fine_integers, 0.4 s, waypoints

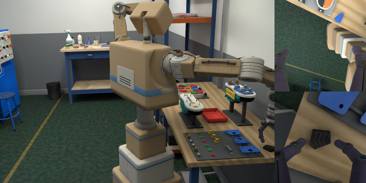R 356 -547 35, 0 0 -100, 0 100 0, 58, tips 0 -38 146, 0 37 146. L 286 371 385, 0 0 -100, 0 -100 0, 126, tips 0 75 146, 0 -74 147. Base. Camera -728 -1193 649, 47 83 -30, 86 -50 -2
35587,-54673,3474,-14,31368,43,5830,0,-3798,14642,0,3692,14648,28607,37054,38531,-31415,-8,34,12610,0,7455,14602,0,-7405,14655,0,0,0

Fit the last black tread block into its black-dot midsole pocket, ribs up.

35499,-54532,1926,121,31377,54,4458,0,-2968,14647,0,3006,14652,28609,37062,38529,-31415,-8,20,12610,0,7455,14602,0,-7405,14655,1,0,-1
